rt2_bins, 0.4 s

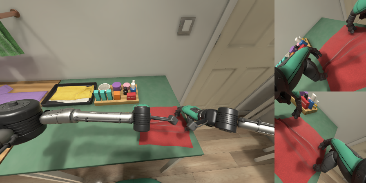R 391 -268 808, 2 1 -100, 98 18 2, 64, tips 15 8 124, 24 86 126, 6 87 125, -10 40 66, -21 39 59. L 407 -71 821, 1 0 -100, -98 18 -1, 64, tips 15 -8 124, 24 -87 125, 6 -86 125, -10 -40 66, -21 -39 59. Base. Head -5 36. Camera 150 -8 1280, 71 -7 -70, -9 -100 1

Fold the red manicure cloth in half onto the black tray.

0 128 129 126 128 128 128 87 128 128 128 128 129 128 128 127 128 128 128 128 128 128 128 119 128 122 128 129 128 84 128 128 128 128 128 128 128 128 128 128 128 128 128 128 128 128 128 128 128 128
